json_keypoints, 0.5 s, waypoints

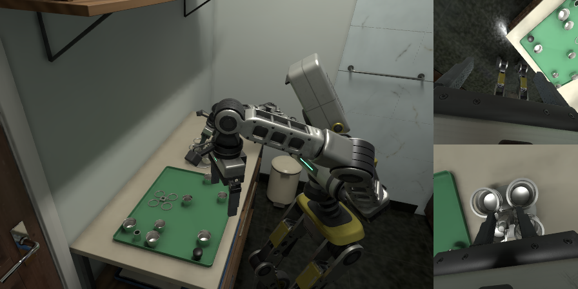R 328 -540 105, 32 -22 -92, -56 -83 0, 38. L 495 176 402, 0 0 -100, 0 -100 0, 110. Base. Camera 706 674 869, -30 -80 -52, -94 33 5
{"right": {"points": [289.4, -513.9, 215.8, 344.1, -516.1, 105.2, 311.6, -563.6, 105.1]}, "left": {"points": [494.5, 176.4, 521.9, 494.5, 111.3, 401.9, 494.5, 241.3, 401.8]}, "base": [0.0, 0.0, 0.000]}

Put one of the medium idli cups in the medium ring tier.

{"right": {"points": [262.0, -455.1, 243.6, 315.6, -453.2, 132.5, 286.1, -502.6, 132.3]}, "base": [-0.1, 0.0, 0.000]}
